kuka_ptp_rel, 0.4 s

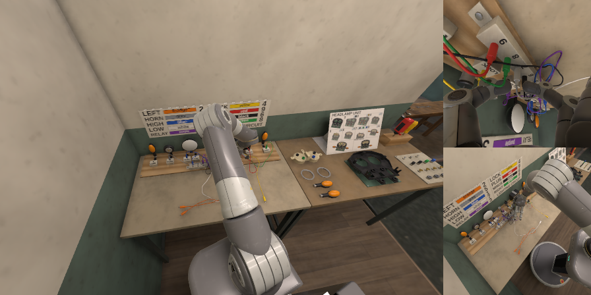R joints 0 59 -40 98 -72 -70 -22, 658 -189 73, 40 34 -85, -66 75 -2, 17, tips 0 -21 158, 30 125 157, 0 19 160, -30 121 160. Torso joints 868. Base. Camera 14 123 889, 64 -29 -71, -41 -91 0

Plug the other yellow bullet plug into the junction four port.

PTP_REL {A1 -3.74, A2 -2.90, A3 -7.28, A4 -1.55, A5 -16.37, A6 -3.51, A7 23.75}
GRIP(16.6)
SET_ring({ring_x 0.0, ring_y 1.3, ring_z -0.6})
